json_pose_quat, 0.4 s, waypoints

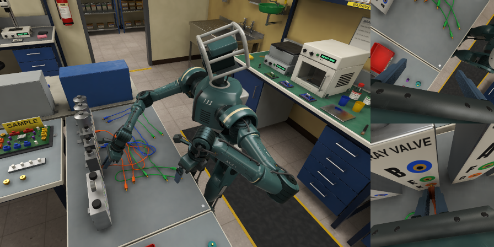R 631 -59 53, 59 -1 -81, 0 -100 1, 13. L 329 316 293, 9 -24 -97, -93 -36 0, 110. Base. Camera 573 781 940, -34 -71 -62, -91 41 3
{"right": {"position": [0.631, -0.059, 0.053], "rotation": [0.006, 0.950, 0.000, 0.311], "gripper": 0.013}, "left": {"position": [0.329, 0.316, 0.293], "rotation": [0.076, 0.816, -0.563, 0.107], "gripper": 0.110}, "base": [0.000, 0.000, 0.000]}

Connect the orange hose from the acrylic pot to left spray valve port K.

{"right": {"position": [0.655, -0.061, 0.054], "rotation": [0.007, 0.951, -0.006, 0.310], "gripper": 0.000}, "left": {"position": [0.332, 0.316, 0.292], "rotation": [0.077, 0.816, -0.562, 0.106]}}
